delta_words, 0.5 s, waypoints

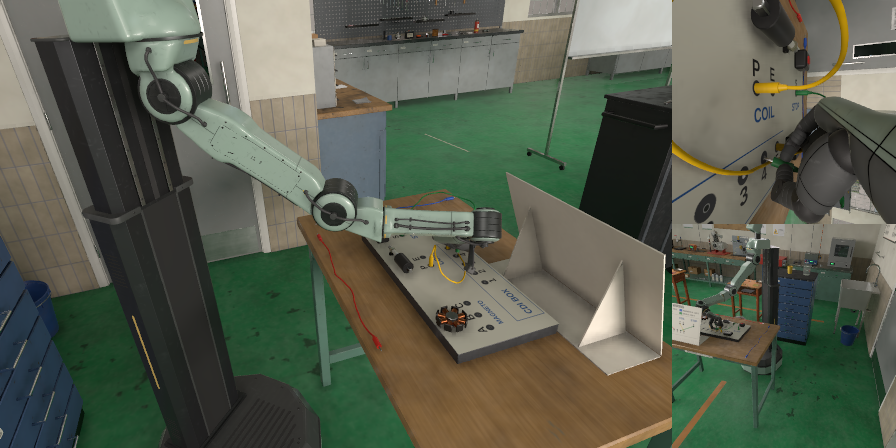R 323 646 1020, 47 70 53, -75 0 66, 0, tips 21 43 129, 25 66 132, 8 54 76, -14 52 67. Base. Camera 700, -2 48 88, 100 5 0

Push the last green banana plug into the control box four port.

R left 7 down 2 near 10 tipaway 0t504520489i504480487m500500500r500500500 B500500500
